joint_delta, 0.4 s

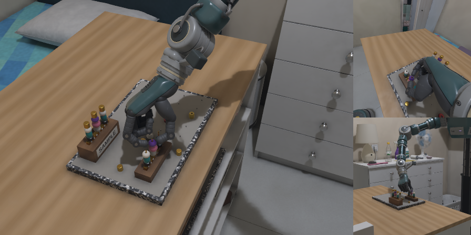R joints 73 25 -127 70 -6 13 120, 530 10 66, -29 35 -89, 77 64 0, 7, tips 18 30 107, 19 61 109, 6 43 70, -10 41 62, -21 40 56. Torso joints 871. Base. Camera 276 401 571, 33 -66 -68, -90 -45 -1

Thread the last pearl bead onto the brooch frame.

R573497429580519396548511t499494500i499510499m500500503r500500502l500500502 B500500500
